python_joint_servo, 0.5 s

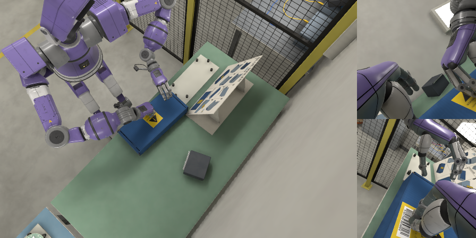R joints 87 22 -89 99 78 -46 -17, 397 109 82, 0 7 -100, 0 100 7, 0, tips 14 45 123, 21 50 125, 5 50 125, -13 51 122. L joints 39 85 -70 140 -49 -52 112, 394 228 142, 62 -12 -78, -76 16 -63, 60, tips 15 -9 125, 21 -84 125, 4 -84 125, -13 -85 122. Torso joints 473. Base. Camera 869 -97 1349, -25 23 -94, 64 77 2
right.servo_j([1.515, 0.386, -1.547, 1.732, 1.364, -0.808, -0.301])
right.gripper.move(0.000)
right.move_thumb(0.014, 0.045, 0.123)
right.move_index(0.021, 0.050, 0.125)
right.move_middle(0.005, 0.050, 0.125)
right.move_ring(-0.013, 0.051, 0.122)
left.servo_j([0.676, 1.486, -1.222, 2.449, -0.857, -0.907, 1.953])
left.gripper.move(0.060)
left.move_thumb(0.015, -0.009, 0.125)
left.move_index(0.021, -0.084, 0.125)
left.move_middle(0.004, -0.084, 0.125)
left.move_ring(-0.013, -0.085, 0.122)
torso.move(0.473)
base.move(0.000, 0.000, 0.000)

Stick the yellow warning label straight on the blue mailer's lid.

right.servo_j([1.502, 0.399, -1.556, 1.768, 1.325, -0.802, -0.266])
right.move_thumb(0.019, 0.069, 0.111)
right.move_index(0.019, 0.033, 0.117)
right.move_middle(0.005, 0.042, 0.121)
left.servo_j([0.780, 1.611, -1.111, 2.416, -0.487, -0.622, 1.815])
